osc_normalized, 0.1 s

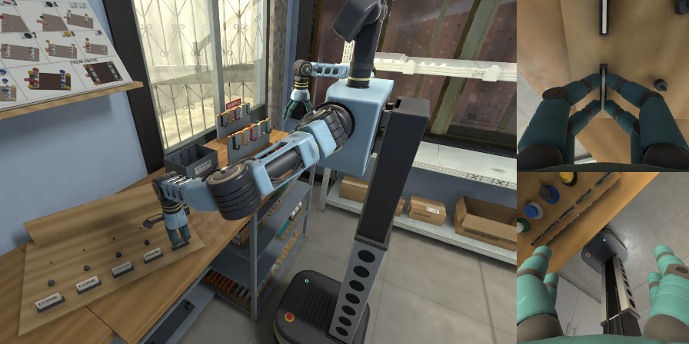R 347 -300 271, 0 0 -100, -68 -73 0, 112, tips 19 -66 131, 19 66 131, -19 66 131, -19 -66 131. L 447 437 41, 0 0 -100, 91 -41 0, 0, tips 19 9 131, 19 -8 132, -19 -8 132, -19 8 132. Base. Camera -87 827 676, 43 -74 -52, -86 -51 0

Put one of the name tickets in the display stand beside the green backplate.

[0.000, 0.000, 0.000, 0.000, 0.000, 0.000, -1.00, 0.000, 0.000, 0.000, 0.000, 0.000, 0.000, 0.000, 0.000, 0.000, 0.000, 0.000, 0.000, 0.000, 0.000, 0.051, 0.000, 0.000, 0.000, 1.00, 0.000, -0.015, -0.011, 0.000, 0.034, -0.016, 0.000, 0.028, -0.010, 0.000, -0.028, -0.010, 0.000, 0.000, 0.000]
